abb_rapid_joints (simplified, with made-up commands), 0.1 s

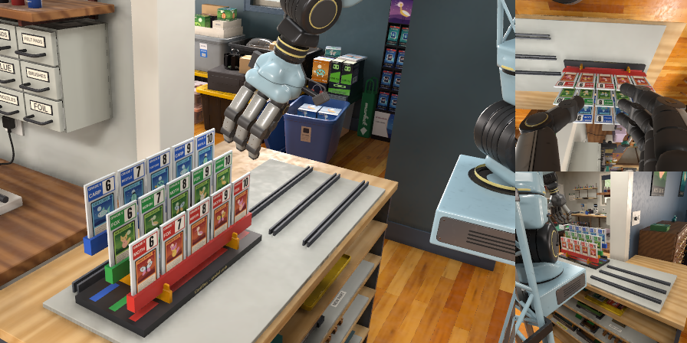R joints -38 7 5 117 -22 44 -28, 527 344 383, 34 -2 -94, 7 100 1, 59, tips 0 -42 176, 30 40 178, 0 40 179, -30 40 178. Torso joints 584. Base. Camera 92 1245 743, 39 -83 -40, -89 -45 5
MoveAbsJ [-38.2,7.0,5.3,116.9,-21.9,44.2,-28.4], v10, fine, tool0;
g_MoveTo 58.9;
Set_thumb [0.0,-41.9,176.2];
Set_index [30.3,40.4,177.9];
Set_middle [0.0,40.3,178.6];
Set_ring [-30.3,40.4,178.2];
Set_torso [583.6];
Set_base [0.0,0.0,0.0];

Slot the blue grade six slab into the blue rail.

Stop;
